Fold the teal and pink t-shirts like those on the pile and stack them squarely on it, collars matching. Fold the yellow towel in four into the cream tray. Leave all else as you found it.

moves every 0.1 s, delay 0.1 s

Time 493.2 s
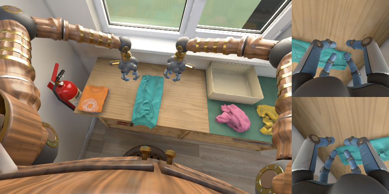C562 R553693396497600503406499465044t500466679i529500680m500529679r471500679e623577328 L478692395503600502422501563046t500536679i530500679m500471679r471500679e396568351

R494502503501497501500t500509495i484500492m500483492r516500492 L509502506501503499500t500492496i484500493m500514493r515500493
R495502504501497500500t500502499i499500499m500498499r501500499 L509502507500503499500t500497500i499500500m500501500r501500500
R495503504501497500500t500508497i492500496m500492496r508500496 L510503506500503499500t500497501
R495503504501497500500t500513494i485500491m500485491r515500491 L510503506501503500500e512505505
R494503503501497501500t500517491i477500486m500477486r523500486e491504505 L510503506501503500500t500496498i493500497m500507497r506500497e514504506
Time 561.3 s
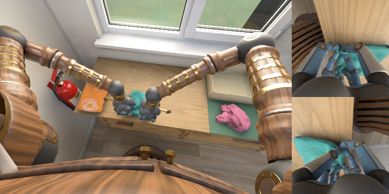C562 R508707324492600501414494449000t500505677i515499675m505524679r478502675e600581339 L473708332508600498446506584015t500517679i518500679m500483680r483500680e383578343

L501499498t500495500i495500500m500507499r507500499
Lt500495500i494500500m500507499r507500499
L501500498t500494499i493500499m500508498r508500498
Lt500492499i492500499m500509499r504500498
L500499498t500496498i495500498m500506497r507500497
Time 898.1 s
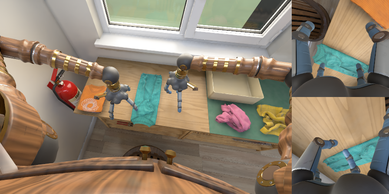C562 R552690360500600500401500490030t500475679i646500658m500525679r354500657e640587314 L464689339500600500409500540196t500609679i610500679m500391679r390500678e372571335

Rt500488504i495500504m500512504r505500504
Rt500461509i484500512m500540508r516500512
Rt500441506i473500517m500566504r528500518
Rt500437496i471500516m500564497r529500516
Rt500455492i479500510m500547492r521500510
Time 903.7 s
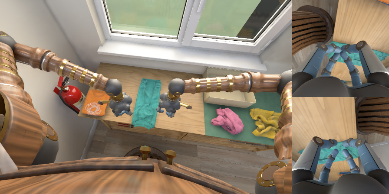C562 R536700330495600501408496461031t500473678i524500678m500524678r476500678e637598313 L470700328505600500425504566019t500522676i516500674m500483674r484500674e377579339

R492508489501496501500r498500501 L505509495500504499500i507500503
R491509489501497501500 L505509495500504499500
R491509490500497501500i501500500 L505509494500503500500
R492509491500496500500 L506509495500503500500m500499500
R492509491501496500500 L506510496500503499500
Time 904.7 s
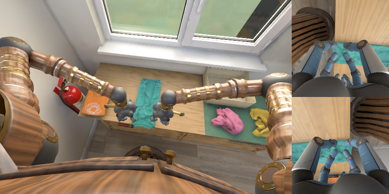C562 R527710322493600502414495450034t500473679i527500679m500526679r474500679e630606314 L476710325507600500435505576034t500527679i527500679m500473679r473500679e383587341

R493509493501498500500 L505509497
R493508493501497500500 L505509496500502500500
R494508494500497501500 L504508496500503500500
R494507494500498501500 L504507497
R495507495500498500500 L504507497500502500500
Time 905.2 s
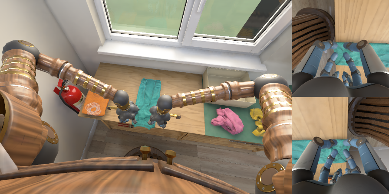C562 R523716318492600501417494445034t500473679i527500679m500526679r474500679e625610316 L478716323508600499439505579034t500527679i527500679m500473679r473500679e387592342

R495506495501498500500 L504507497500502499500
R496506495 L503506497
R496505495500499501500 L502505497501501500500
R496504496 L503504498501502500500
R497503497500499500500 L503503498
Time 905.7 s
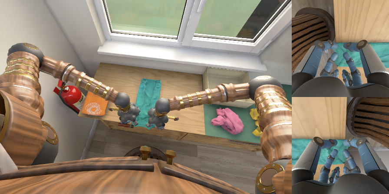C562 R520719316492600502418494443034t500473679i527500679m500526679r474500679e623612316 L480719322508600499441506580034t500527679i527500679m500473679r473500679e388595342

R499502498 L502502498
R500501499
hold
R500500499
hold
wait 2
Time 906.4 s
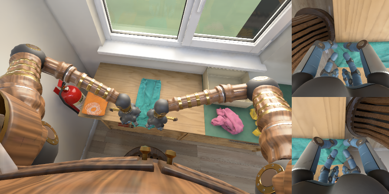C562 R519721316492600502419494442034t500473679i527500679m500526679r474500679e622613316 L481720322508600499442505581034t500527679i527500679m500473679r473500679e389596342

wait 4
R500503499 L501503498
R500506499 L501506498
R500509499500499499500 L501510498500500501500
R500512499 L501513499500500502500
R500514499500500499500 L501514499
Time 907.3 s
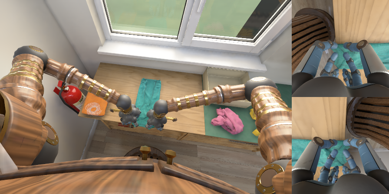C562 R519724316492600501419495442034t500473679i527500679m500526679r474500679e621614316 L481724321507600499442505581034t500527679i527500679m500473679r473500679e390598342

R500514499500500498500 L500513499500500502500
R500511499 L500510499
R500507499 L501506498
L501503499
L500501499
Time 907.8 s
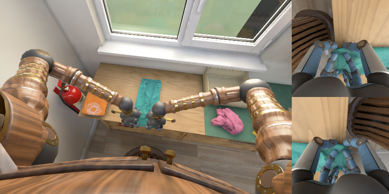C562 R519730316494600501419496441034t500473679i527500679m500526679r475500678e618618316 L481730321505600499442504581034t500527679i527500679m500473679r474501678e393602342

hold
Rr498500501 Lr499499501
Rt500503500i498500500m500497500r501500501 Lt500497500i497500500m500503500r501499501
R500502499t500505500i495500500m500495500r504500500 L501501499t500495500i495500500m500505500r504500501
Rt500505500 Lt500495500i495500500
R500502499t500505500i495500500m500495500r504500500 L501501499t500495500i494500500m500505500r505500500
Rt500505500i495500500m500495500r504500501 L501501499500500501500t500495500i494500500m500505500r505499500
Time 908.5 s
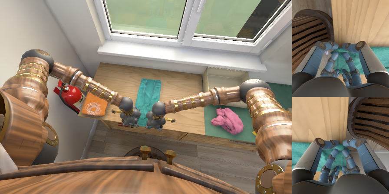C562 R518730316494600502419496441025t500478679i523500679m500523679r477500678e617618316 L481730322506600499442504581026t500522679i523500679m500477679r477501679e393602342

R499502499t500505500i495500500m500495500 Lt500495500i494500500m500505500r505499500
Rt500505500i495500500m500494500r499500501 L501501499t500495500i494500500m500506500r504500501
R500502498t500505500i495500500m500494500r498500500 L501501499t500495499i494500499m500506499r500499500
R500502498t500505500i494500500m500494499 L501502499t500494500i493500499m500507499
R499502499t500506499i494500499m500493499 Lt500494499i493500499m499507499r498499500
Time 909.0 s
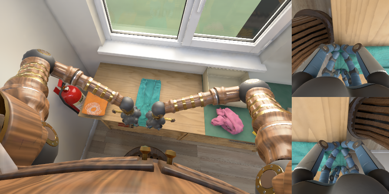C562 R518730316494600502419496441010t500486679i516500679m500515680r480499678e617618316 L482730322505600499442503581012t500515679i514500680m501484680r482501679e394602343

R499502500t500506499i494500499m500493499 L501501499t500494499i493499499m499501499
Rt500506499i493501499m500496499 L502502500t500493499i492499500
R499503501t500506500i492501499m500499499 L502502500t500493499i491499500
Rt500507499i497501498 Lt500492499i491499499m501502499
Rt500508499 Lt500490499r501501500
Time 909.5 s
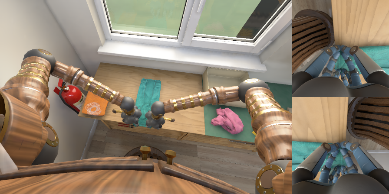C562 R517729317494600501419496442003t500491680i513499681m499514680r478499679e616618317 L482729322504600499442503581008t500511681i510501682m499484680r480499679e395602343

Rt500513494i482501490m501482491r513501494 Lt500484490i478499488m501517491r516501492
R500503499500500500500t500520486i467500480m501468480r527500485 Lt500474481i462500476m501531480r530501482
Rt500527478i457500468m501457468r535500475 Lt500467475i451500465m501540471r537501474
Rr534500476 Lt500468477m503536473r534502476
Rt500528480m502459469
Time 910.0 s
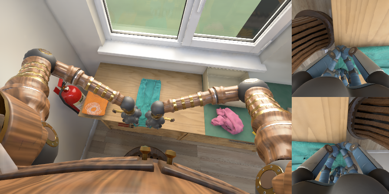C562 R517729317495600501419496442000t500493680i511499680m498513680r482499677e616618317 L482729322504600499442503581001t500510682i507500683m496489677r486497677e395602344

Lr532503477
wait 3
R501499499 L501499498500500499500
R501494499 L501495497
R500488498501500501500 L500489497500500498500i453500466
R500484496500500502500 L499484497
